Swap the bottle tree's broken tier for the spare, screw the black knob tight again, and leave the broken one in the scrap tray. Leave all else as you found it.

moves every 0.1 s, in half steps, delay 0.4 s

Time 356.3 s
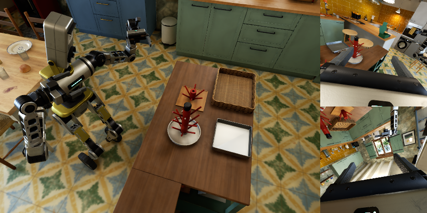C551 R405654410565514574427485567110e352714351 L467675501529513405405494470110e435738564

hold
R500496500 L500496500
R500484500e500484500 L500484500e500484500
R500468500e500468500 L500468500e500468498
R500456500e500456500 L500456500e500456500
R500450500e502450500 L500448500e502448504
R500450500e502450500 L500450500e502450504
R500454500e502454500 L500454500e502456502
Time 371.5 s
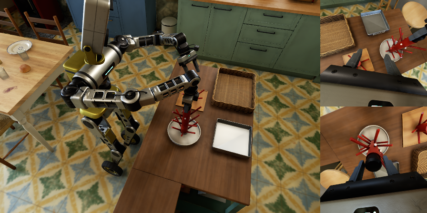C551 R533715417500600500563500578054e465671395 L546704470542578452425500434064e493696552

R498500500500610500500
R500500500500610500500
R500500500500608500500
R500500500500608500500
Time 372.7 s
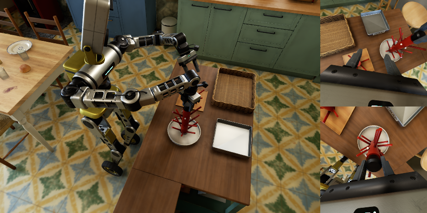C551 R532715417500600500575500434040e465672395 L546703470542578452425500434064e493696552

R502500498500388500500
R502500498500388500500
R502500498500388500500
R502500498500388500500
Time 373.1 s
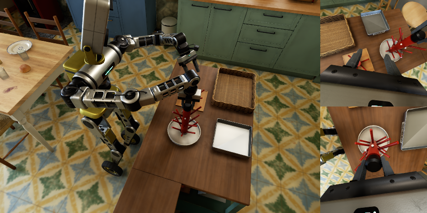C551 R532715417500600500599500510040e465671395 L546703470542578452425500434064e493696552

R502500498500388500500
R502500498498388500500
R502500498498388500500
R502500498498388500500
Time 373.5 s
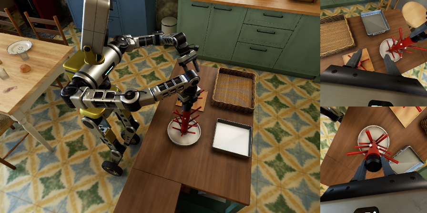C551 R532715417500600500567500574040e465671394 L546703470542578452425500434064e493696552

R502500498498388500500
R502500498498388500500
R502500498498388500500
R502500498498388500500
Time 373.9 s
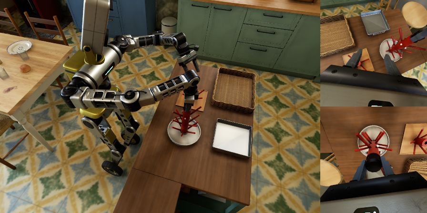C551 R532715417500600501480499598040e465671394 L546704470542578452425500434064e493696552

R502500498498388500500
R502500498498388500500
R502500498498388500500
R502500498498388500500
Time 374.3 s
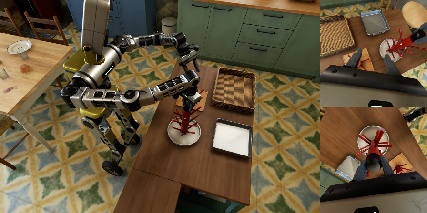C551 R532715417500600501420499560040e465670394 L546704470542578452425500434064e493696552

R502500498498388498500
R502500498498388498500
R502500498500390498500
R502500498500390498500
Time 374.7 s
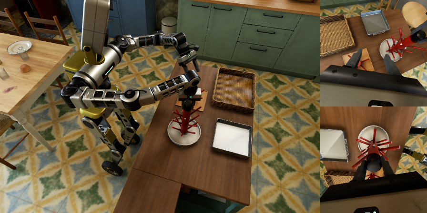C551 R532715417499600501402500481040e465670395 L546704470542578452425500434064e493696552

R502500498500390498500
R502500498500390500500
R502500498500398500500
R502500498500436500500
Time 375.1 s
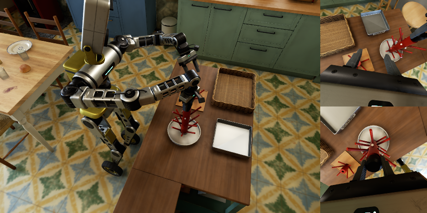C551 R532715417499600500448500414040e465670395 L546704470542578452425500434064e493696552

hold
hold
R502500498500500500500
hold
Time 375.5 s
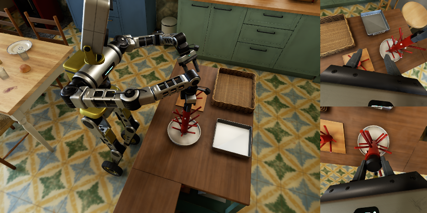C551 R532715417499600500515500401040e465670395 L546703470542578452425500434064e493696552

hold
R502500498500502498514
R502500498500510498500
R500500498500548500500
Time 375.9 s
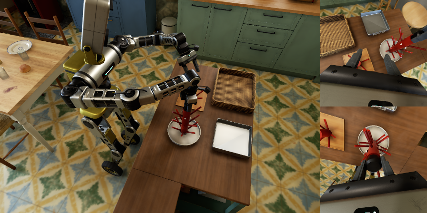C551 R532715417499600500517500401040e465670395 L546703470542578452425500434064e493696552

R500500502500588500500
R500500502500606500500
R500500502500610500500e500508502
R500500500500610500500
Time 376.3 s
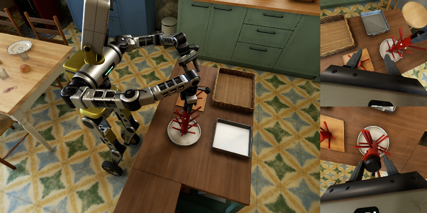C551 R532715417500600500501500400054e465670395 L546704470542578452425500434064e493696552

R500502500500610500500
R500500500500610498500
R500500500500610498500
R500500498500610500500
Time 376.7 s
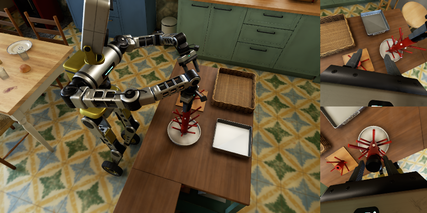C551 R532715417500600500428500431054e465671395 L546704470542578452425500434064e493696552

R500500500502608500500
R500500502500608498500
R500500500500610500500
R500500500500610500500
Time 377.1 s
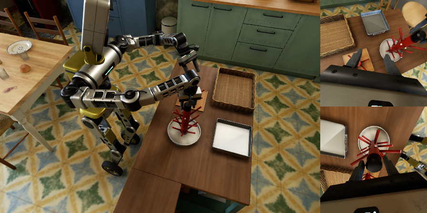C551 R532715417500600500400500507054e465671395 L546704470542578452425500434064e493696552

R500498500500610500500
R500500500500610498500
R500500500500608498500
R500500500500608500500
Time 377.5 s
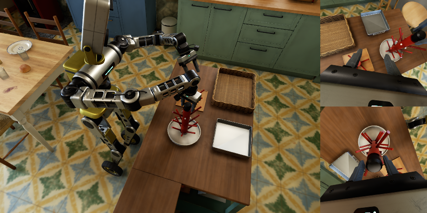C551 R532715417500600500438500578054e465671395 L546704470542578452425500434064e493696552

R500500500500610500500
R500500500500610500500
R500500500500610500500
R500500500500608500500
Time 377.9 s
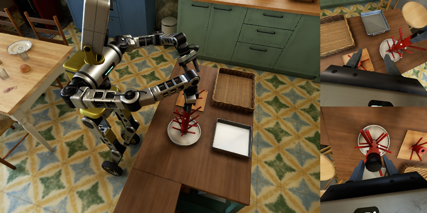C551 R532715417500600500516500599054e465671395 L546704470542578452425500434064e493696552

R500500500500608498500
R500500500500610498500
R500500500502610500500
R500500500502610500500
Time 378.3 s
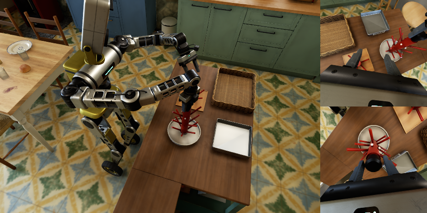C551 R532715417500600500584500555054e465671395 L546704470542578452425500434064e493696552

R498500500500610500500
R498500500500610500500
R500500500500602500478e504508506
R500500500500564500500
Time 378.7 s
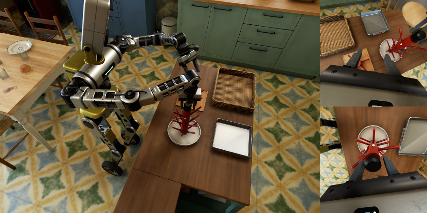C551 R532715417500600500594500465054e465671395 L546704470542578452425500434064e493696552

R502502500500516500500
R502500500500458500500
R502500500500412500500
R502500500500392500500
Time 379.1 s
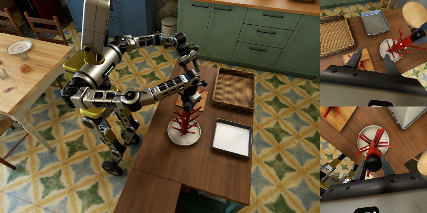C551 R532715417500600500559500419041e465672395 L546704470542578452425500434064e493696552

R502500500500388500500
R502500500500388500500
R502500500500388500500
R502500500500390500500
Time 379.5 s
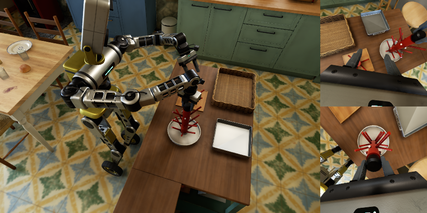C551 R532715417500600500591500459040e465672395 L546703470542578452425500434064e493696552

R502500500498390500500
R500500500498390500500
R500500500498390500500
R500500500498390500500
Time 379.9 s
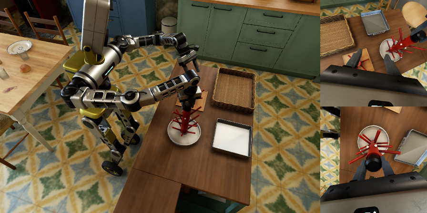C551 R532715417500600500591500541040e465671394 L546703470542578452425500434064e493696552

R500500500498390500500
R500500498498390500500
R500500498498390500500
R500500498498390500500
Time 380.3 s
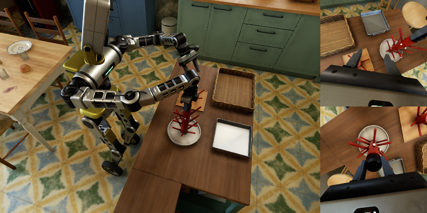C551 R532715417500600501531499595040e465671394 L546704470542578452425500434064e493696552

R500500498498390500500
R500500498498390500500
R500500498498390500500
R500500498498390498500
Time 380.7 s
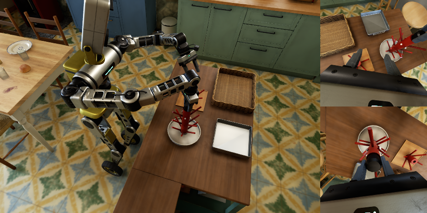C551 R532715418500600501450499587040e465671395 L546704470542578452425500434064e493696552

R502500498498390498500
R502500498498390498500
R502500498500390498500
R502500498500392498500
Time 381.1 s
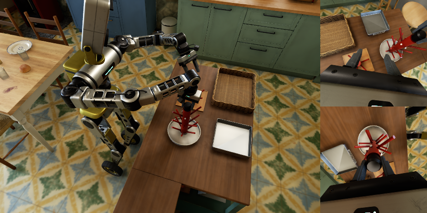C551 R532715418499600501402499522040e465670395 L546704470542578452425500434064e493696552

R502500498500392498500
R502500498500390498500
R502500498500390500500
R502500498500390500500
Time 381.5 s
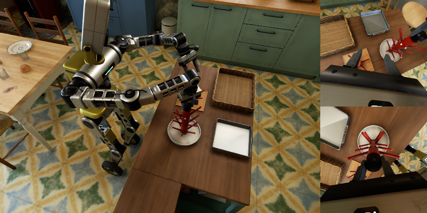C551 R532715418499600500418500443040e465670395 L546704470542578452425500434064e493696552

R502500498500398498500
R502500498500436500500
hold
R502500498500496500500
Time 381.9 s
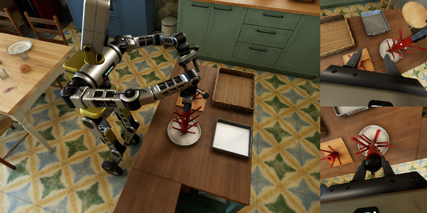C551 R532715417499600500487500401040e465670395 L546703470542578452425500434064e493696552

hold
hold
R502500498500502500514
R502500498500512500500
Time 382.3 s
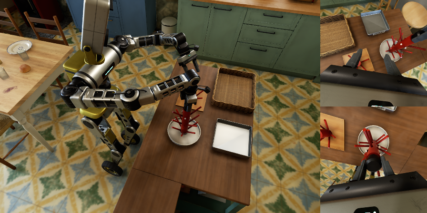C551 R532715417499600500516500401040e465670395 L546703470542578452425500434064e493696552

R502500498500550498500
R500500502500588500500
R500500502500606500500
R500500502500608500500
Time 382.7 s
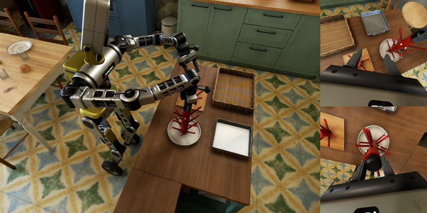C551 R532715417500600500513500401054e465670395 L546704470542578452425500434064e493696552

R500500500500610498500
R500500500500610498500 L500500500
R500500500502610500500
R500500502502610500500
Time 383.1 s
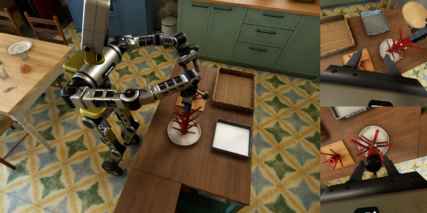C551 R532715417500600500443500418054e465670395 L546704470542578452425500434064e493696552

R500500502500608500500e500508502
R500500500500608500500
R500502500500610500500
R500500498500610498500
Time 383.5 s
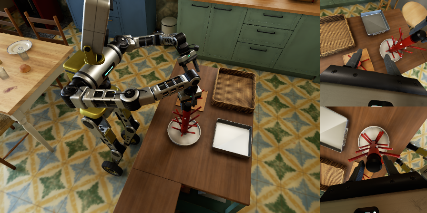C551 R532715417500600500400500497054e465670395 L546704470542578452425500434064e493696552

R500500500500610498500
R500500500500610500500
R500500500500610500500
R500500500500610500500
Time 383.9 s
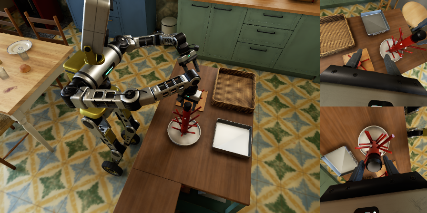C551 R532715417500600500423500564054e465671395 L546704470542578452425500434064e493696552

R500500500500608500500
R500500500500608500500
R500500500500610498500
R500500500500610498500
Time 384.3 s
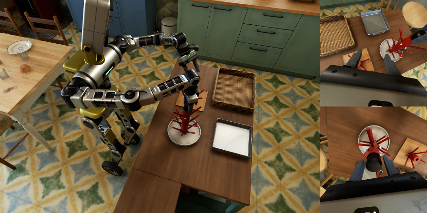C551 R532715417500600500496500600054e465671395 L546704470542578452425500434064e493696552

R500500500500610500500
R500500500500610500500
R500500500500610500500
R500500500502610500500
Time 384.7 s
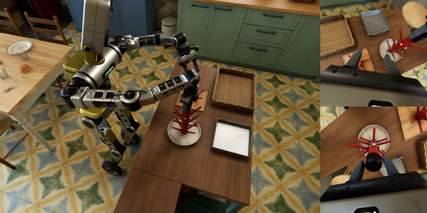C551 R532715417500600500571500570054e465671394 L546704470542578452425500434064e493696552

R500500500502608500500
R500500500500602500478
R500500500500564500500
R502500500500516498500
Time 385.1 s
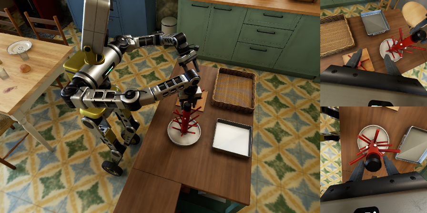C551 R532715417500600500600500495054e465671395 L546704470542578452425500434064e493696552

R502500500500458500500
R502500500500412500500
R502500500500392500490
R502500500500388500500
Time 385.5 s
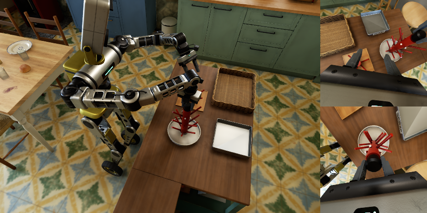C551 R532715417500600500586500450040e465671395 L546704470542578452425500434064e493696552

R502500500500388500500
R502500500500390500500
R500500500500390500500
R500500500500390500500
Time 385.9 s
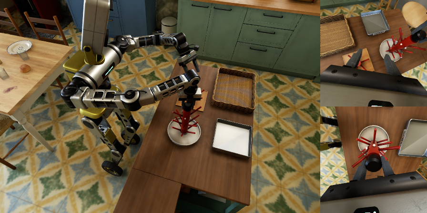C551 R532715417500600500598500521040e465671395 L546704470542578452425500434064e493696552

R500500500500390500500
R500500500500390500500
R500500500498390500500
R500500498498390500500
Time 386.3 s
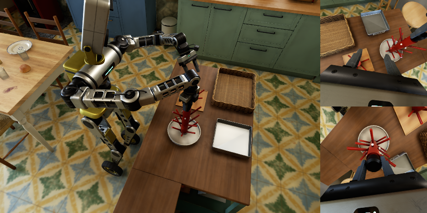C551 R532715417500600500551500586040e465670395 L546704470542578452425500434064e493696552

R500500498500390500500
R500500498500390500500
R500500498498390500500
R500500498498390500500
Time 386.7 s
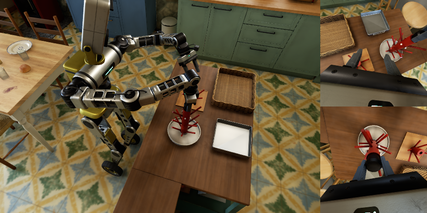C551 R532715418500600500470500595040e465670395 L546704470542578452425500434064e493696552

R500500498500390500500
R500500498500390500500
R502500498498390500500
R502500498498390500500
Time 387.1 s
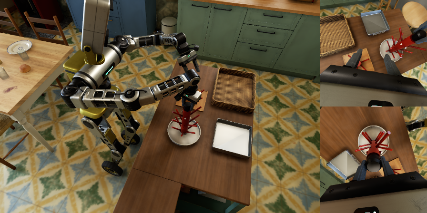C551 R532715418500600500409500542040e465670395 L546704470542578452425500434064e493696552

R502500498500390500500
R502500498500390500500
R502500498500390500500
R502500498500390500500
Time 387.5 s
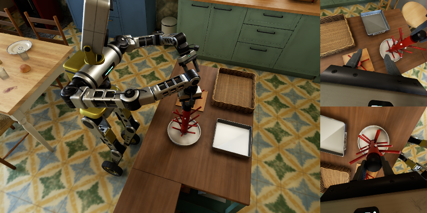C551 R532715418500600500408500461040e465670395 L546703470542578452425500434064e493696552

R502500498500390500500
R502500498500398500500
R502500498500436500500
hold
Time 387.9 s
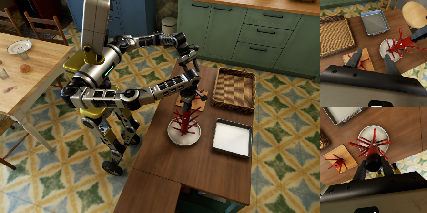C551 R532714418499600500467500406040e465670395 L546703470542578452425500434064e493696552

R502500498500496500500
hold
hold
R502500498500502500514
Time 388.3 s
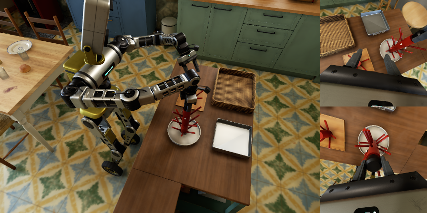C551 R532714417499600500516500401040e465669395 L546703470542578452425500434064e493696552

R502500498500512500500
R502500500500550500500
R500498502500588500500
R500498502500606500500
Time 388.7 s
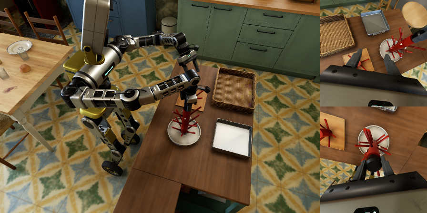C551 R532714417500600500516500401054e465669395 L546704470542578452425500434064e493696552

R500500502500608500500
R500500500500608498500e502508496
R500500500500610498500
R500502500500610500500
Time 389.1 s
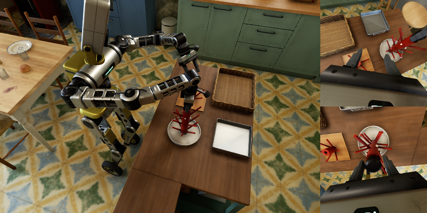C551 R532714417499600500461500408054e465669395 L546704470542578452425500434064e493696552

R500500500500610500500
R500500500500610500500
R500500498500610500500
R500500500500610500500
